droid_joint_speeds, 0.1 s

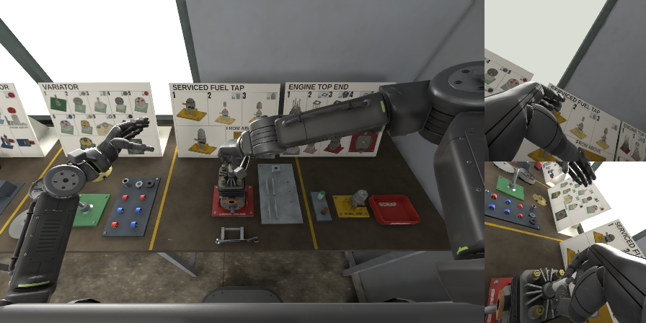R joints 98 26 -114 114 55 -42 57, 455 32 213, 0 0 -100, 64 76 0, 5, tips 15 27 89, 15 51 92, 5 37 60, -8 34 54, -18 33 48. L joints -7 34 14 117 84 -37 32, 504 255 299, 38 -90 -22, -92 -35 -17, 81, tips 13 10 103, 18 -89 104, 3 -89 105, -11 -90 102, -24 -88 86. Torso joints 811. Base. Head 0 53. Camera 128 1 673, 60 0 -80, 0 -100 0

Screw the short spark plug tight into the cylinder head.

[0.00, 0.00, 0.00, 0.00, 0.00, 0.00, 0.00, 0.94, -0.035, 0.009, -0.002, 0.036, -0.014, -0.002, 0.000, 0.000, 0.000, 0.000, 0.000, 0.000, 0.000, 0.000, 0.000, 0.00, 0.00, 0.00, 0.00, 0.00, 0.00, 0.00, 0.00, 0.000, 0.000, 0.000, 0.000, 0.000, 0.000, 0.000, 0.000, 0.000, 0.000, 0.000, 0.000, 0.000, 0.000, 0.000, 0.000, 0.000, 0.000, 0.00, 0.00, 0.00]
